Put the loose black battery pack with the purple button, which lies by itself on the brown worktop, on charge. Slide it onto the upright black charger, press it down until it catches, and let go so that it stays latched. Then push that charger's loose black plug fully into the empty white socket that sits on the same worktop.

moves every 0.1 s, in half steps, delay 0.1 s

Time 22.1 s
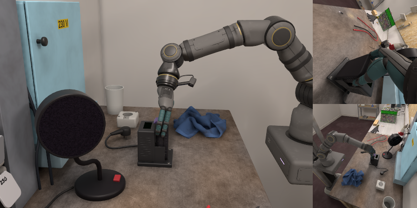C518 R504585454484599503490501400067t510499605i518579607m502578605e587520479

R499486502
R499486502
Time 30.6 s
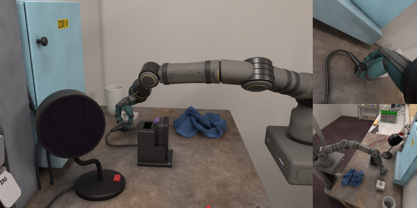C518 R473598493500600500422500563025t514520604i516558606m503558605e572548466

R512454573503428500500t503537483i500473489m501488495
R510456579503424500500t503540480i501471487m501487495
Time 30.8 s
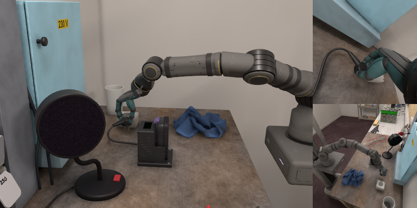C518 R474594498501600500413500549025t515520604i515558605m503558605e574543467

R509458580506422499500
R506464581506424499500
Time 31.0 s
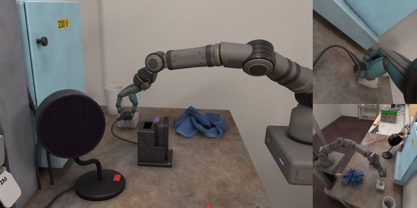C518 R475591504501600501405500530024t515521604i519558606m503558605e575537473

R499474583503436500500
R492486583500452500500
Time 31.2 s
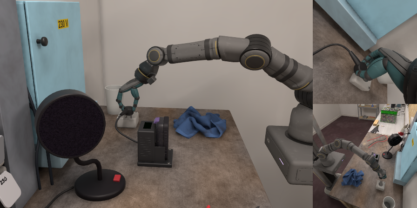C518 R475589510501600503401501510024t516521604i517558605m503557605e575534481

R488496571496472502500
R487502555494486501500
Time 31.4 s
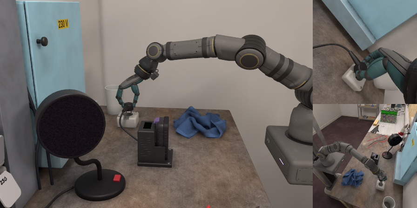C518 R474588517501600503400501498024t515521604i517558605m503557605e573535489

R491502533494496501500
R493502520t501539480m501488495
